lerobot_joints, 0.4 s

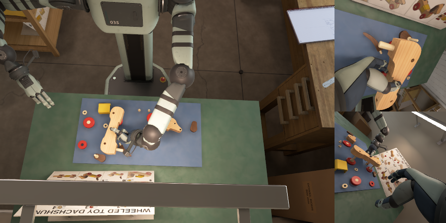R joints 151 106 42 129 51 -6 -99, 420 -287 188, 26 22 -94, 72 60 35, 62, tips 13 2 104, 20 77 105, 5 76 105, -9 34 55. L joints 82 7 82 40 66 -49 9, 515 -42 88, -47 -88 -8, -12 -3 99, 27, tips 14 -18 104, 20 -58 106, 5 -58 105, -8 -36 47. Torso joints 791. Base. Camera 755 123 1065, -32 6 -95, -1 100 6
{"right_j1.pos": 150.6, "right_j2.pos": 106.2, "right_j3.pos": 41.5, "right_j4.pos": 128.7, "right_j5.pos": 51.0, "right_j6.pos": -6.2, "right_j7.pos": -99.1, "right_grip.pos": 77, "right_thumb_x.pos": 12.6, "right_thumb_y.pos": 1.8, "right_thumb_z.pos": 104.3, "right_index_x.pos": 20.0, "right_index_y.pos": 76.7, "right_index_z.pos": 105.1, "right_middle_x.pos": 5.3, "right_middle_y.pos": 76.3, "right_middle_z.pos": 105.3, "right_ring_x.pos": -8.6, "right_ring_y.pos": 33.9, "right_ring_z.pos": 55.3, "left_j1.pos": 81.7, "left_j2.pos": 6.7, "left_j3.pos": 81.8, "left_j4.pos": 40.0, "left_j5.pos": 66.3, "left_j6.pos": -49.0, "left_j7.pos": 8.5, "left_grip.pos": 33, "left_thumb_x.pos": 13.8, "left_thumb_y.pos": -18.5, "left_thumb_z.pos": 104.2, "left_index_x.pos": 19.9, "left_index_y.pos": -58.4, "left_index_z.pos": 105.5, "left_middle_x.pos": 4.8, "left_middle_y.pos": -57.7, "left_middle_z.pos": 105.2, "left_ring_x.pos": -8.4, "left_ring_y.pos": -35.8, "left_ring_z.pos": 47.2, "t1.pos": 791.3, "forward.pos": 0.0, "left.pos": 0.0, "turn_left.pos": 0.0}

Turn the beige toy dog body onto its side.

{"right_j1.pos": 150.6, "right_j2.pos": 106.2, "right_j3.pos": 41.4, "right_j4.pos": 128.6, "right_j5.pos": 50.9, "right_j6.pos": -6.2, "right_j7.pos": -99.2, "right_grip.pos": 77, "right_thumb_x.pos": 12.6, "right_thumb_y.pos": 2.2, "right_thumb_z.pos": 104.3, "right_index_x.pos": 20.0, "right_index_y.pos": 76.8, "right_index_z.pos": 105.1, "right_middle_x.pos": 5.2, "right_middle_y.pos": 75.8, "right_middle_z.pos": 105.4, "right_ring_x.pos": -8.6, "right_ring_y.pos": 34.2, "right_ring_z.pos": 55.4, "left_j1.pos": 81.3, "left_j2.pos": 6.6, "left_j3.pos": 81.3, "left_j4.pos": 39.7, "left_j5.pos": 65.5, "left_j6.pos": -49.3, "left_j7.pos": 8.3, "left_grip.pos": 15, "left_thumb_x.pos": 11.4, "left_thumb_y.pos": -34.4, "left_thumb_z.pos": 100.2, "left_index_x.pos": 18.5, "left_index_y.pos": -48.9, "left_index_z.pos": 103.2, "left_middle_x.pos": 5.3, "left_middle_y.pos": -50.8, "left_middle_z.pos": 102.2, "left_ring_x.pos": -8.4, "left_ring_y.pos": -35.3, "left_ring_z.pos": 47.5, "t1.pos": 791.2, "forward.pos": 0.1, "left.pos": -0.1, "turn_left.pos": 0.0}
